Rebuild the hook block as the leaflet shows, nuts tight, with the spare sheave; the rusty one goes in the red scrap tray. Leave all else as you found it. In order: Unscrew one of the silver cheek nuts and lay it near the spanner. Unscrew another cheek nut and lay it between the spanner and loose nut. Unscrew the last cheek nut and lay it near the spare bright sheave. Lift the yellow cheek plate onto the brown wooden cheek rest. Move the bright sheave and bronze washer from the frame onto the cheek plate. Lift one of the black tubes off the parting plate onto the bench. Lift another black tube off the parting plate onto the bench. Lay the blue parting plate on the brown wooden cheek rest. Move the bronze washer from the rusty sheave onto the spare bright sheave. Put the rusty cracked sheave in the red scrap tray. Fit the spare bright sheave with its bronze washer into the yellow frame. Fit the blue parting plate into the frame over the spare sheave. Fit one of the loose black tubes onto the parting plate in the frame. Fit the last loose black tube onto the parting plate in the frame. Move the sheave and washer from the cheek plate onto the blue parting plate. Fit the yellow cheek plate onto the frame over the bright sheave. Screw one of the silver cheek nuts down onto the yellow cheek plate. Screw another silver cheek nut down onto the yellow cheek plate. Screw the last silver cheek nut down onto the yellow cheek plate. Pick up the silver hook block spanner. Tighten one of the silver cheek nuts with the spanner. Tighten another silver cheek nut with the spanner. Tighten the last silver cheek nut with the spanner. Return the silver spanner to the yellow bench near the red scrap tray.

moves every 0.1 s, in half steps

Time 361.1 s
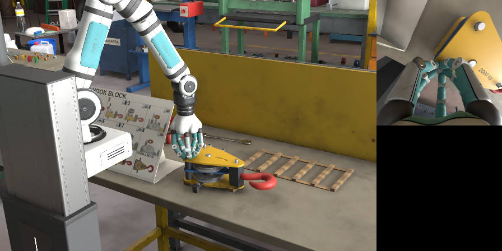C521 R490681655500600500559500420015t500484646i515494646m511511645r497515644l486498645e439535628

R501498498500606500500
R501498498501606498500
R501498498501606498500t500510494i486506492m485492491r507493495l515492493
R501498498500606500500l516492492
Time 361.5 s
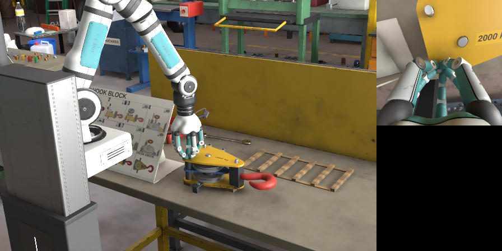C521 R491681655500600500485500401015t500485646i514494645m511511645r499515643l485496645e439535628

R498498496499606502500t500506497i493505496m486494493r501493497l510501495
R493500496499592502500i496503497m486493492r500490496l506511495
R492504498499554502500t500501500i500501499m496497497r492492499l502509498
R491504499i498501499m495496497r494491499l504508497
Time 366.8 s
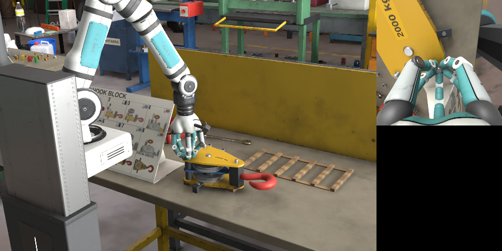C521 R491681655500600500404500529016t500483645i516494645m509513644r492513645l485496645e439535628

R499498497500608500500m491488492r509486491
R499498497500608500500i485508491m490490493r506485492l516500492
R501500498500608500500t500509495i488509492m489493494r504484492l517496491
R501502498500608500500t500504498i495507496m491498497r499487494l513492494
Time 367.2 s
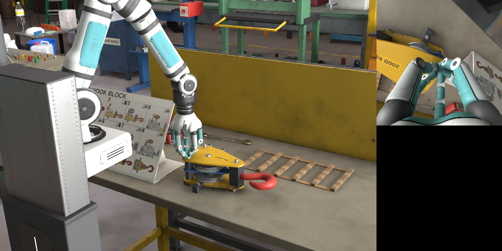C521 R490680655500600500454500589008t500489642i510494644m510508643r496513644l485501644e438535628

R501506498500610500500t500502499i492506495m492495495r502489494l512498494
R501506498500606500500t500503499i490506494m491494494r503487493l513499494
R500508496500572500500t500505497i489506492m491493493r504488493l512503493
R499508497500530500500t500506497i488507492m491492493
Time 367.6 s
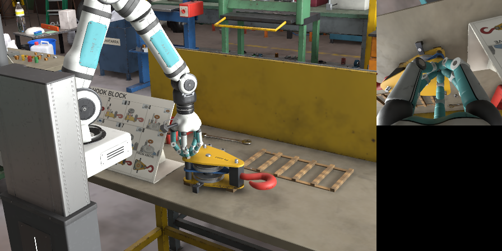C521 R491680656500600500518500598008t500488643i511493644m509508643r496511644l487499644e438535628

R499508497
hold
Rm491493493r504488493
Rt500502498i492506495m493496495r502492495l509499495
R499506497t500494501i503502499m500505500r495501499l498496499
Rt500487503i512500502m505512503r490509502l490493502
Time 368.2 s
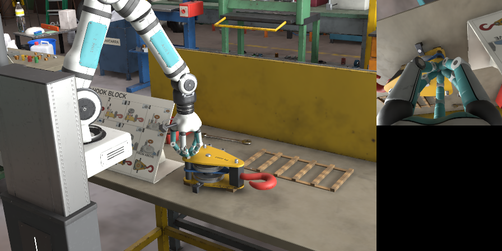C521 R491680655500600500525500597010t500486643i512494643m509509643r494511643l486498643e438535628

R499504497t500486504i514499503m507514504r489510503l488492503
Rt500489503i515497504
R499498497500500500500t500495501i507498502
Rt500499500i502499501
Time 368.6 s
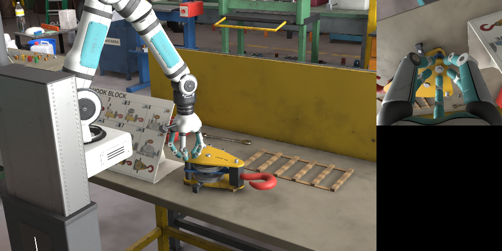C521 R491681655500600500525500597037t500473647i526492647m516521647r485521646l475492646e438535628

Ri499500500
hold
R500498500
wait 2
R498480499i499500500m499499500
R502460501i498501499m499499499l501500500
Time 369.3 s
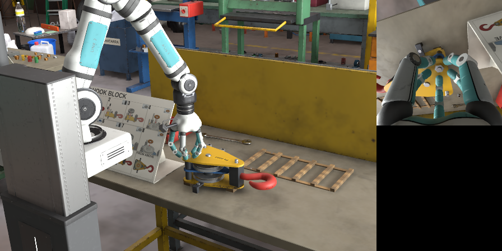C521 R491679655500600500525500597037t500474646i525492647m516522647r485521646l475492646e437535627

R515452514502492501500t500504498i493502497m496494497r503495498l506502498
R530456532502482501500t500501500i499501500m499499500r500500501l501500500
R549470558500472500500t500501500i499500500m499499500r501499500l501501500
R563488577500462500500t500505498i494502497m496495497r504495497l506502497
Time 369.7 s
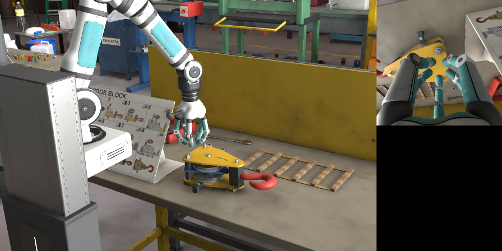C521 R495671660500600501516499599032t500475646i522493646m514519646r486520646l478493646e436534627

R565508590499458502500t500500501i500500501m500500501r500500501l500500501
R557518595500456500500t500501500i498501500m499499500r501498500l502500500
R548526599501454498500t500504498i494502497m496495497r504494497l506502497
R540530601501454498500t500499501i502499501m501502501r499501501l498499501
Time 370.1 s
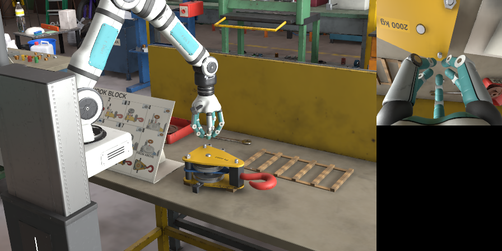C521 R510674683500600499480501598026t500478645i519494645m512516645r488517645l480493645e449542640

R531534605503454499500
R521538606503454499500
R512542605503456499500m502502501
R505544605501456498500
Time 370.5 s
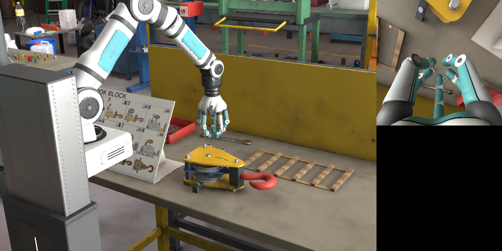C521 R515682706499600499448500586031t500476647i522493646m513519646r486519647l478492646e457554654

R496546605501458498500
R489546603503460499500
R485544591503464499500
R483542576503470499500
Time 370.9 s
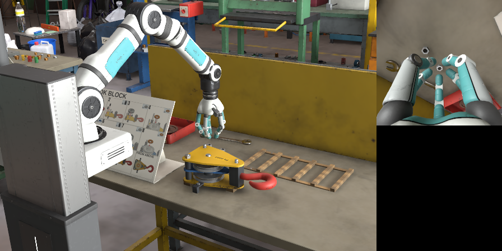C521 R513692728500600499425500566032t500476647i522493646m514519646r486519647l477492647e460567668

R485534552503478499500
R491524530503488499500
R496512511
hold
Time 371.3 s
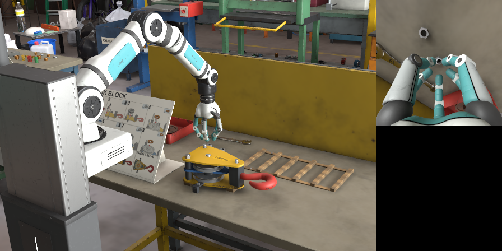C521 R511698736500600500418500558032t500476647i522493646m514519646r486519647l477492647e460574673

R499500497500500500500
hold
hold
R501516494
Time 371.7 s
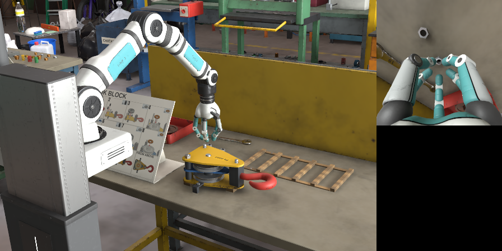C521 R511698736500600500418500558032t500476647i522493646m514519646r486519647l477492647e460574673

R503532490
R502536492
R500526496
R499514497
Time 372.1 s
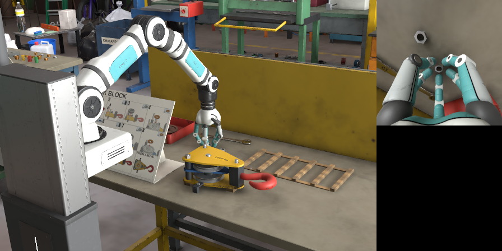C521 R511705735500600500418500558032t500476647i522493646m514519646r486519647l477492647e462577675

hold
hold
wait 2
Rt500504500i497501500m498497500r502497500l503501500
Rt500506500i496502500m497496500r503496500l505502500
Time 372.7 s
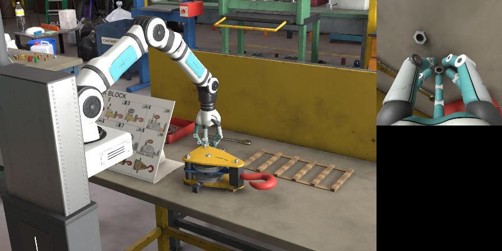C521 R511706735500600500418500558029t500478647i521493647m513518647r487518647l478493647e462578675

Ri495502500r503496500
Rt500505500i495502500m497496500r503496500l505502500
Rt500503498i496501498m498497498r503496498l504501498
Rt500508496i490503494m493491494r507491494l511504494
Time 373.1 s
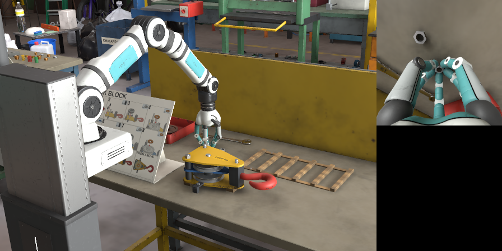C521 R511706735500600500418500558018t500483646i516495646m510514646r490514646l484494646e462578675

Rt500512494i485505491m490487491r510486491l516505491
Rt500512494i485505491m490487491r510486490l515505491
Rr510486490l515505491
Rr510485490
Rl515506491
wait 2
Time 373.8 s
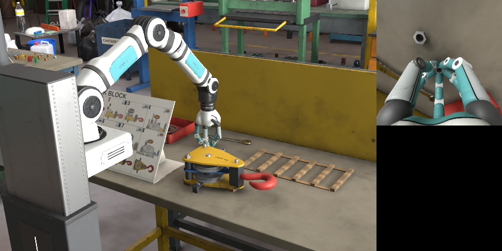C521 R511706735500600500418500558015t500485646i514495645m509512645r490513646l485495645e462578675

R501478498
R500458496500498500500
R499444483500492500500
R497440463500484500500
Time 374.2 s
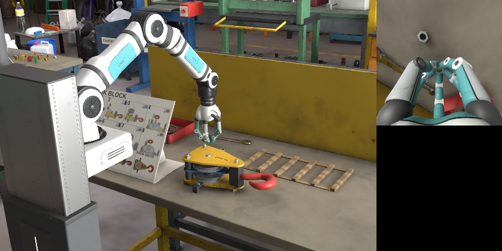C521 R511699734500600500417500556015t500485646i514495645m509512645r490513646l485495645e460573672

R495434439500472500500
R492434416500460500500
R491438402500454500500
R492444397500452500500
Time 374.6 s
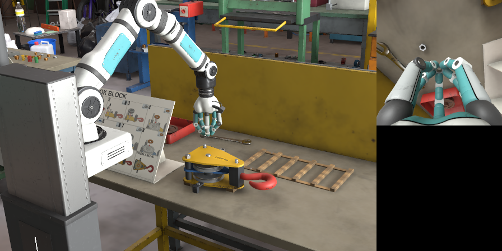C521 R510685718501600500405500532015t500485646i514495645m509512645r490513646l485495645e456557660

R491450394499450502500
R491456394499448502500
R490464392499448502500
R490470392498450499500
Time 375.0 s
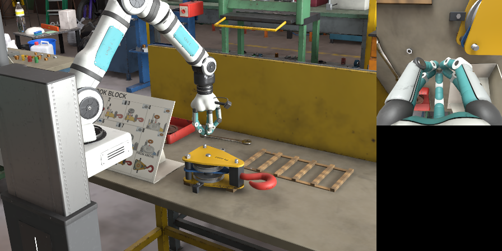C521 R508676695500600501400500494015t500485646i514495645m509512645r490513646l485495645e450545646

R491482402498454499500
R492496416497460501500
R496512441499472502500
R498520468500484500500t500511494i487504493m490489492
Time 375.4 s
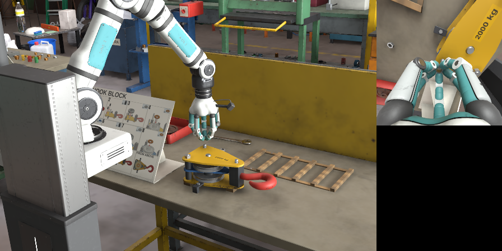C521 R506674679500600500405500468015t500485646i514495645m509512645r490513646l485495645e447540637

R499514486
R499504495498498499500
Rl514507492
hold
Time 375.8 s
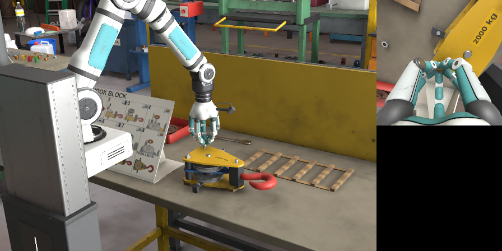C521 R506677676500600500407500463015t500485646i514495645m509512645r490513646l485495645e447541637

hold
R500500500
R499504502i488504494m490490493r510486491l513506492
R497506501
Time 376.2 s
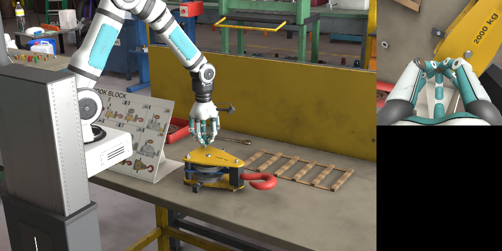C521 R506678676500600500407500463015t500485646i514495645m509513645r490513646l485495646e448541638

R498506499t500510495i489504494r509487491
R498506499t500509495m491490493l512505493
R498508499t500508495i490503494m492491493r509487491l511505493
R499506497t500508496i491502495m492492494r508488492l510505494
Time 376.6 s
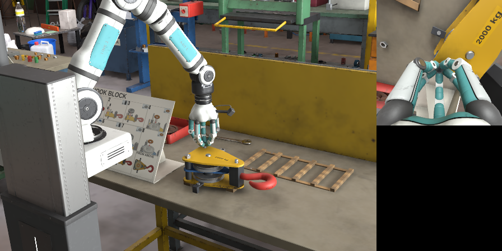C521 R506679676500600500407500463016t500485646i514496645m509513646r490513646l485495646e449542638

Rt500507496i492502495l509505494
Ri491503495l510505494
Rt500508496
hold
R498500499500502500500
R498500499500504500500
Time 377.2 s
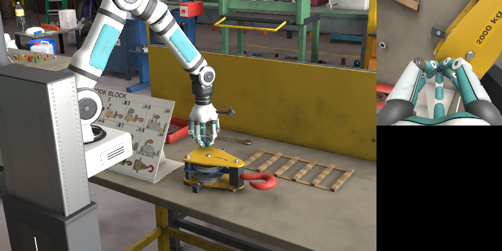C521 R506680676500600500407500464016t500485646i515495645m509513645r491513646l485495645e449542638

R498500499500508500500
R498500499500514500500
R498500499500536500500
R499500497500572500500
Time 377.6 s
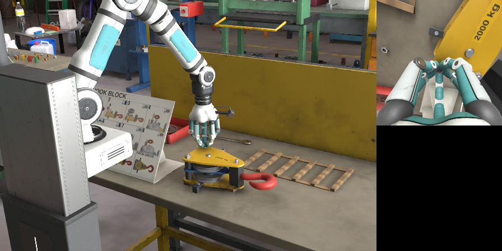C521 R506680676500600500403500477016t500485646i515495645m510513645r491513646l485495645e449542638

R499500497500596500500
R498500499500604500500
R498500499500606500500
R498500499500606500500
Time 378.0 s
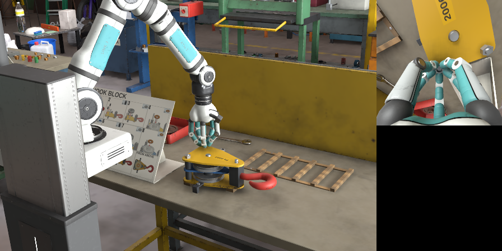C521 R506680676500600500413500549016t500485646i515495645m510513645r491513646l485495645e449542638

R498500499500606500500i492503496m492493495r507489493l509504495
R498500499500606500500
R498500499500606500500
R498500499500606500500
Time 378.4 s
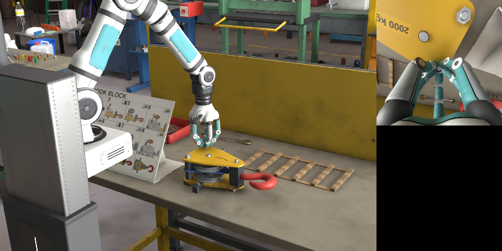C521 R506680676500600500474500596016t500485646i515495646m510513646r491513646l485495646e449542638

R498500499500606500500
R500500500500606500500
R500500500500606500500
R498500499500604500500
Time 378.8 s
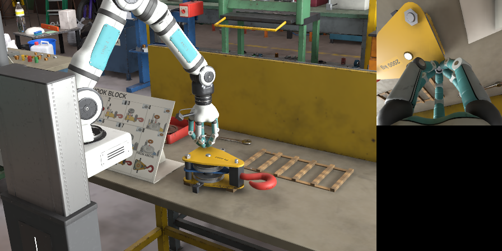C521 R506680676500600500550500587016t500485646i515495646m510513645r490513646l485495646e449542639

R498500499500604500500
R498500499500606500500
R498500499500606500500t500507496i493503496m492494495l509504495
R499500497500606500500
